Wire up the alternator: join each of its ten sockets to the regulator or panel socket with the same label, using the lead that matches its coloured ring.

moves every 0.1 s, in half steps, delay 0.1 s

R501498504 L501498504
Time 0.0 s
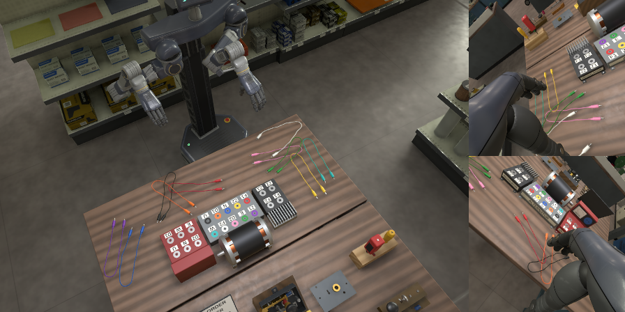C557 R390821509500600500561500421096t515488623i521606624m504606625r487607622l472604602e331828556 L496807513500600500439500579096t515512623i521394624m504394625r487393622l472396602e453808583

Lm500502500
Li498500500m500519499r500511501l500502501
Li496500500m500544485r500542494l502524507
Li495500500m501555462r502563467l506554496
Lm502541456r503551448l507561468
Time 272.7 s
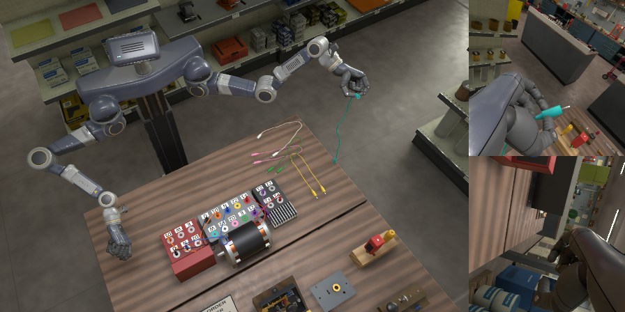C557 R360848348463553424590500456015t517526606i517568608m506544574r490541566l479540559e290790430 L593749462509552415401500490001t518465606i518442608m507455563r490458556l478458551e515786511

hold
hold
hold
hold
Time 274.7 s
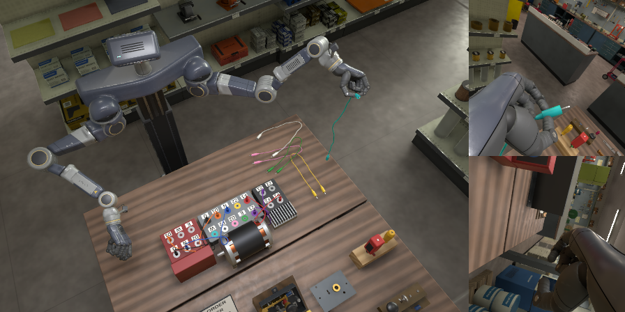C557 R360848348463553424590500456015t517526606i517568608m506544574r490541566l479540559e290790430 L593749462509552415401500490001t518465606i518442608m507455563r490458556l478458551e515786511

L459498512500504500500
L438498517500512500500
L418498520500520502500t500493497i501507496
L397498527500530502500t501492496i502508495
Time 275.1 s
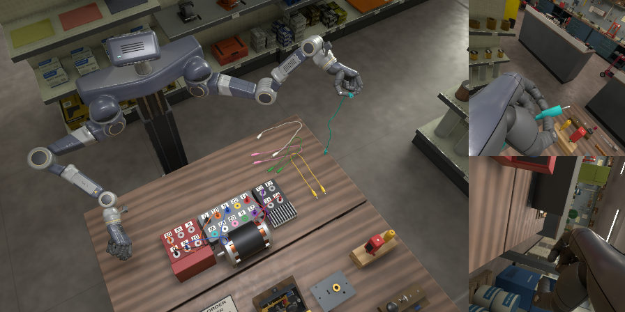C557 R360848348463553424590500456015t517526606i517568608m506544574r490541566l479540559e290790430 L583749464504552414400500496001t518465606i518443608m507455563r490458556l478458551e515792512

L381498529500538500500t501490495i502509494
L373498532500544500500t501489494i502510494e499522510
L371498530500546500500t501488494i502511494e504514532
L371498530500546502500e506516554
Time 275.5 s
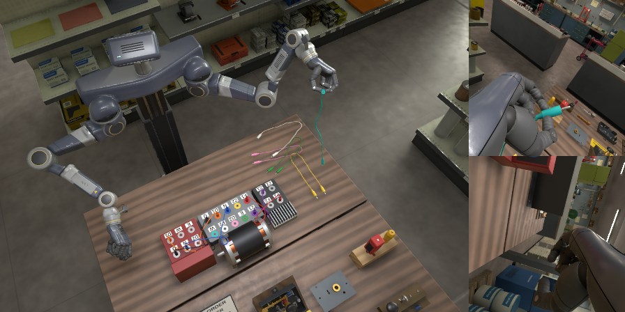C557 R360848348463553424590500456015t517526606i517568608m506544574r490541566l479540559e290790430 L557749470481551416403500523001t517465606i518443607m507455563r490458556l478458551e515797515

L371498530500544502500e505512564
L370500526500544500500e501516566
L369500518500546500500e498512561
L370498508500544502500e496510559
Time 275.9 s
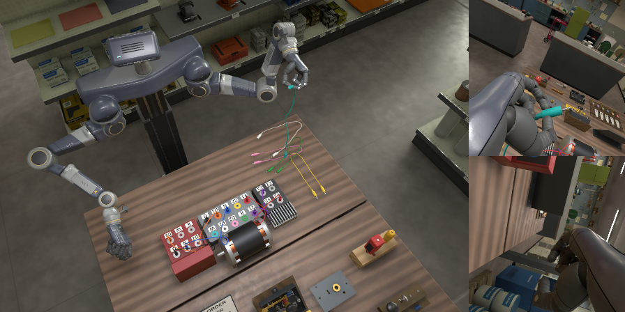C557 R360848348463553424590500456015t517526606i517568608m506544574r490541566l479540559e290790430 L525750477453552429417501556001t517465606i520443608m507455563r490457556l478458551e515801529

L369500500500542502500e494504559
L366502493500540502500e493502553
L367500486500538502500e493494551
L368502480500538500500e495484537
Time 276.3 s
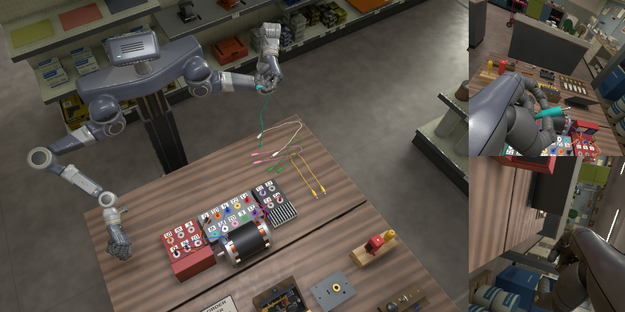C557 R360848348463553424590500456015t517526606i517568608m506544574r490541566l479540559e290790430 L499750476436552443433500575001t517465606i520443608m507455563r490457556l478458551e514800541

L369502474498538500500t503488493e502490500
L368502468498536502500e509492462
L368502466500536502500e512490444
L370502466500536502500e509480436
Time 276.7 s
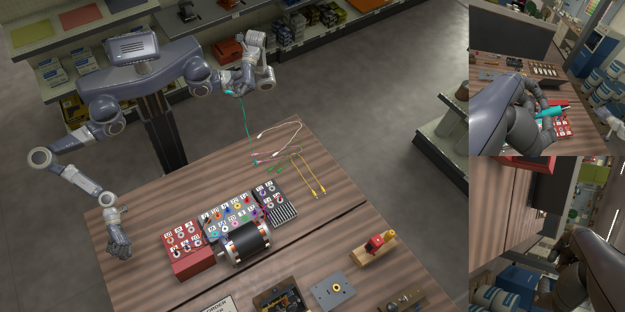C557 R360848348463553424590500456015t517526606i517568608m506544574r490541566l479540559e290790430 L471751471424552462455500590001t518465606i520443608m507455563r490457556l478458551e515798536

L370502466498536500500
L368504468498536500500
L368508468498534500500e496480398
L372524467499532496500e488480399
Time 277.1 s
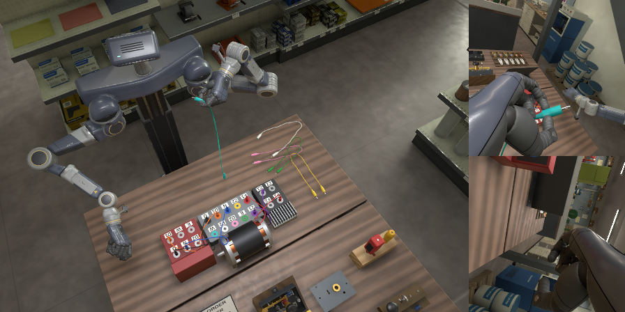C557 R360848348463553424590500456015t517526606i517568608m506544574r490541566l479540559e290790430 L443753464416552483481500598001t518465606i520443608m507455563r490457556l478458551e516793518

L380546468500532488500e484482413
L401574473501528476500
L424598478497524464500
L441612484494522460500
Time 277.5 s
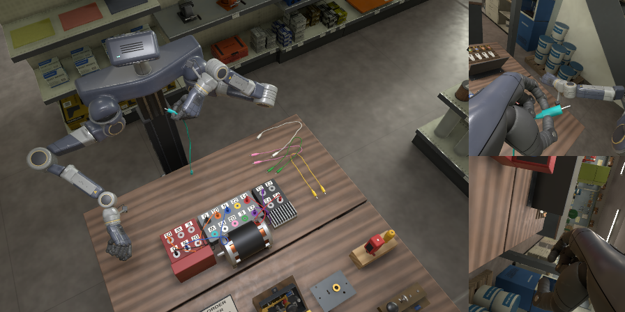C557 R360849348463553424590500456015t517526606i517568608m506544574r490541566l479540559e290790430 L419766458423564502503500600001t518465606i520443608m507455563r490457556l478458551e512790502

L449618485494522458500
L453620482494522458500e482492456
L458620474490522457500e479486454
L468614456486522456500e470484448
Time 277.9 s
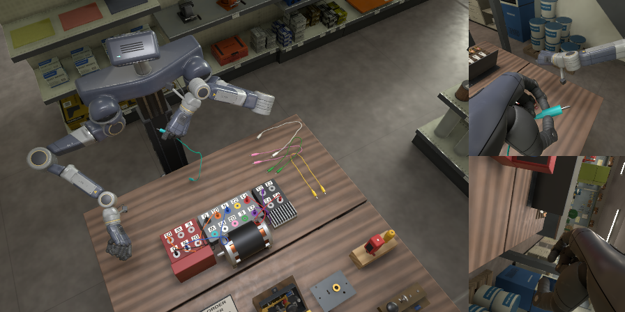C557 R360849348463553424590500456015t517526606i517568608m506544574r490541566l479540559e290790430 L409793454447584510521501598001t518465606i520443608m507455563r490457556l478458551e508789492

L478604441483524452500
L491592424481528448500
L502578413476528447500
L509570408473528449500e459478453
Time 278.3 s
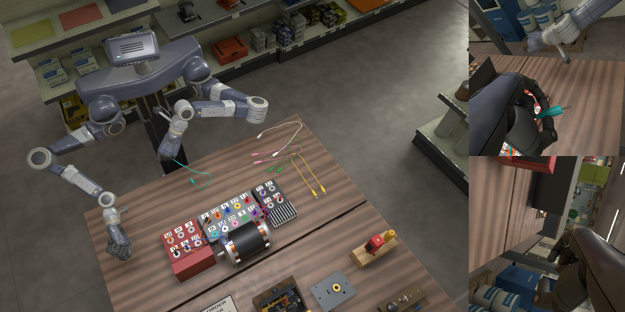C557 R360849348463553424590500456015t517526606i517568608m506544574r490541566l479540559e290790430 L406815440482598506540502591001t518465606i520443608m507455563r490457556l478458551e499785479

L511568408471528450500e460480457
L513566407467528452500e460490461
L516566409463528455500e467502468
L516570409461528455500e472514472
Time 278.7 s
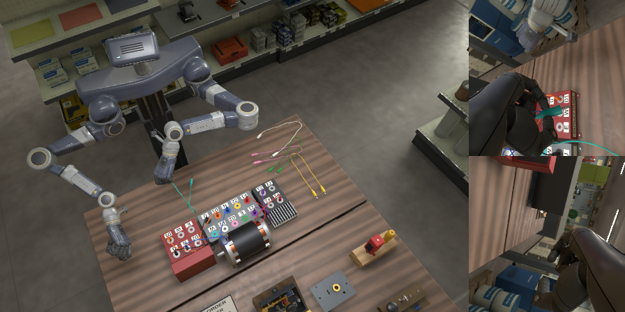C557 R360848348463553424590500456015t517526606i517568608m506544574r490541566l479540559e290790430 L410830419517597485560502580001t518465606i520443608m507455563r490457556l478458551e491783471

L516570409458528457500e470520474
L516570409456530460500
L518574411454530462500
L519586417453528466500
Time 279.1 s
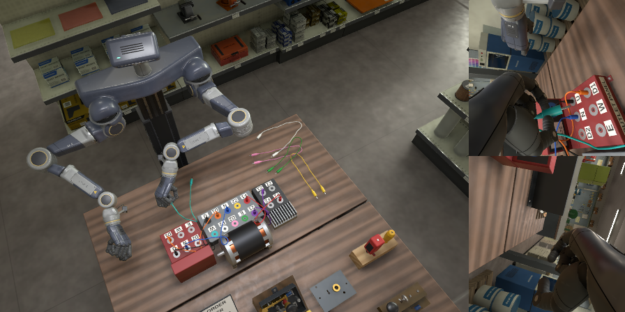C557 R360849348463553424590500456015t517526606i517568608m506544574r490541566l479540559e290790430 L414847395539575447578503562001t518465606i520443608m507455563r490457556l478458551e485790466

L518598429455526470500e486596502
L514598454467520478500e487592510
L509588477478514487500e488584516
L505554491487508494500
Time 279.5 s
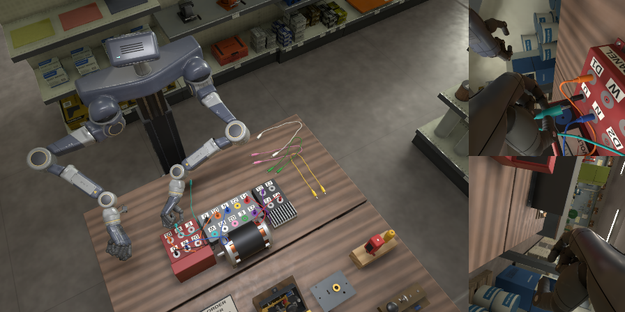C557 R360849348463553424590500456015t517526606i517568608m506544574r490541566l479540559e290790430 L416865383541555427586503550001t518465606i520443608m507455563r490457556l478458551e482809467

hold
Lt503491496i500508496m500499500r499499500
Lt502494498i499505498
hold
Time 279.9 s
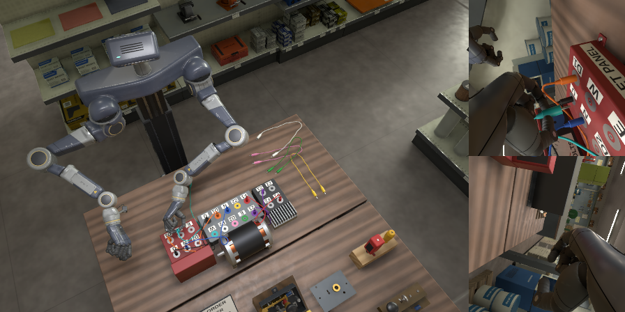C557 R360849348463553424590500456015t517526606i517568608m506544574r490541566l479540559e290790430 L416869382540551424588504548001t519465606i519443608m507455563r490457556l478458551e482812468

Lt501494497
L505498503
hold
hold
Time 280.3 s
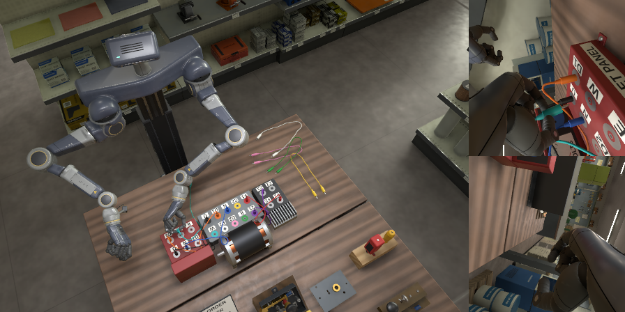C557 R360849348463553424590500456015t517526606i517568608m506544574r490541566l479540559e290790430 L417869382540551424588504548001t519465606i518442608m507455563r490457556l478458551e483812469

hold
L502518502
L502534502498500498500
L500526502
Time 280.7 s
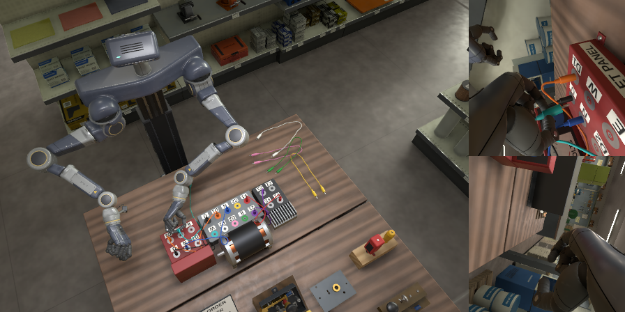C557 R360849348463553424590500456015t517526606i517568608m506544574r490541566l479540559e290790430 L417872382540551424588503548001t520465606i518442608m507455563r490457556l478458551e482815469

hold
hold
L501498504
hold
hold
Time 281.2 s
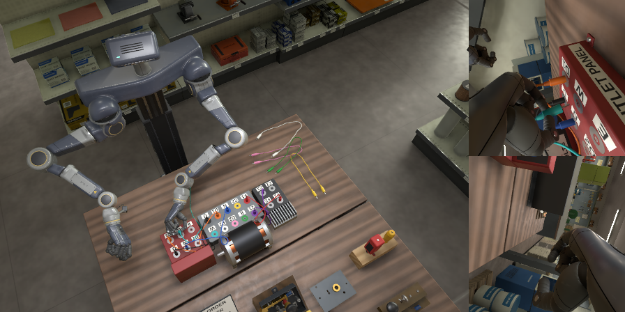C557 R360849348463553424590500456015t517526606i517568608m506544574r490541566l479540559e290790430 L417874382540550423588503548001t520465606i518442608m507455563r490457556l478458551e482816470

L501506504503502494500t500492496i502508495
L501514504507502489500t500491496i502509495
L501514504505500491500t500490496
L501512504t500490495
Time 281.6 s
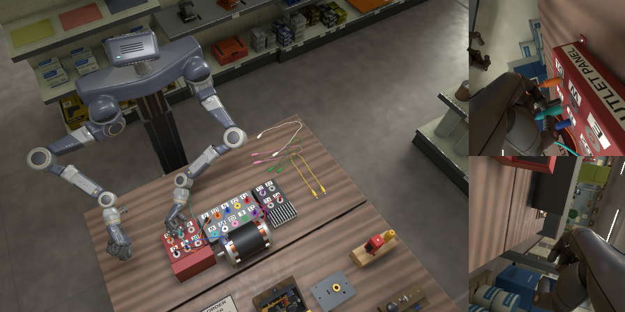C557 R360849348463553424590500456015t517526606i517568608m506544574r490541566l479540559e290790430 L417876382542550424588497547001t519465606i519443608m507455563r490457556l478458551e480814468

L501512504
L503512504
L503514506t501489494i502512493
L503514506t501487493i502514492
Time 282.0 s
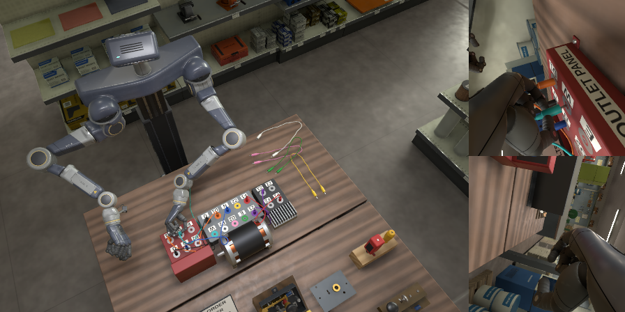C557 R360848348463553424590500456015t517526606i517568608m506544574r490541566l479540559e290790430 L417879383543550424588497548001t518464606i519442608m507455563r490457556l478458551e479816468

Lt502485492i503515491
L505508503t502483491i503517489
Lt503482490i503519487
Lt503481489i504519487
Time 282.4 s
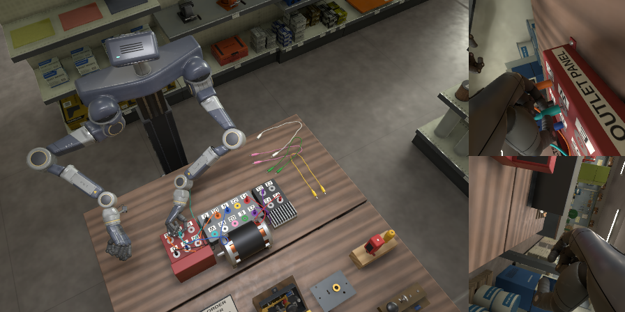C557 R360849348463553424590500456015t517526606i517568608m506544574r490541566l479540559e290790430 L417880383542550425588497547000t518464605i518442608m507455563r490457556l478458551e479817469

Lt502485492i503515491
L501504504t501495498i501506498
Lt500501500i499500500e497496496
L501502504t500502500i499498500
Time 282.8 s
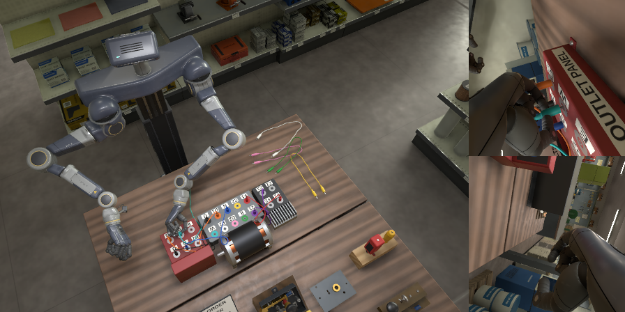C557 R360849348463553424590500456015t517526606i517568608m506544574r490541566l479540559e290790430 L417880383543550425588497548002t517465606i518441609m507455563r490457556l478458551e479817468

L501496504t500503500i499497500
L501478504498500502500t500504500i499496499
L501464504497500506500t500505501i499495499m500501505r500502503l501502502
L501472504t500503500i500497499m500502507r500501503l501503503
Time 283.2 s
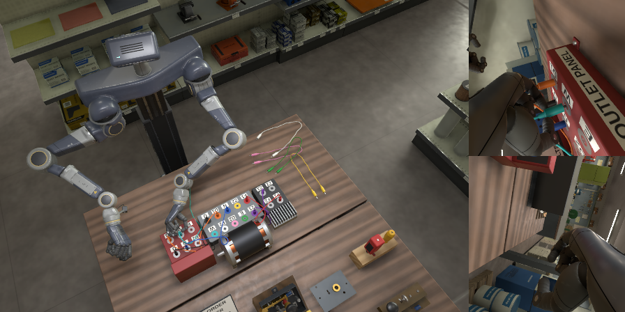C557 R360849348463553424590500456015t517526606i517568608m506544574r490541566l479540559e290790430 L417876383541550424588499548008t517469606i518437608m507455564r490457557l478459551e481815469

Li500499500m500502507r500502506l500501504
L501498504498500500500m500500506l500501503
Lm500500504r500500502
Lt500500501m500500503r500500502l501500502
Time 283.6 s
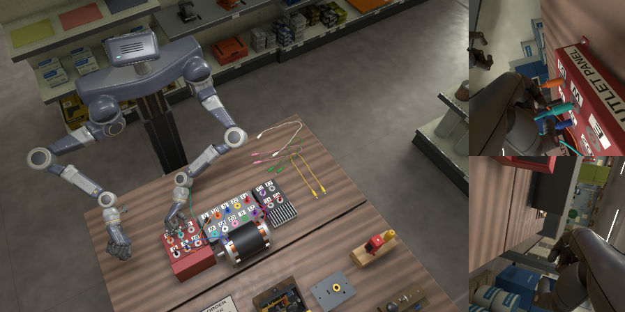C557 R360849348463553424590500456015t517526606i517568608m506544574r490541566l479540559e290790430 L416875384541550424588500548009t517471606i518436608m507456573r490459562l478461556e481815469

L502498502t500496501i500504500r500501504l501500504
L502500500i500505500
L502500498t500496500i501505500
Lt500497500i501505500
